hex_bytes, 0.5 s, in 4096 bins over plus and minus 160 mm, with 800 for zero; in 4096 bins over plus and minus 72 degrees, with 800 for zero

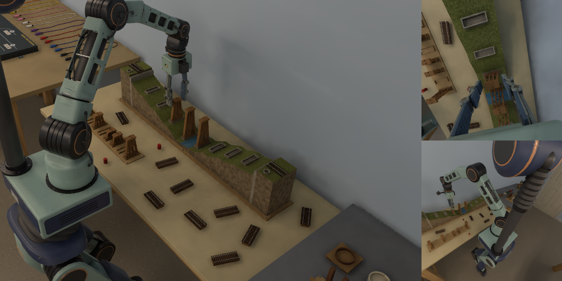R -73 960 1507, 1 100 0, 76 -1 65, 54. Base. Camera 1112, 4 61 79, 100 -6 0

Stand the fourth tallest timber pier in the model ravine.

7F77E66E68008008009B5800800800
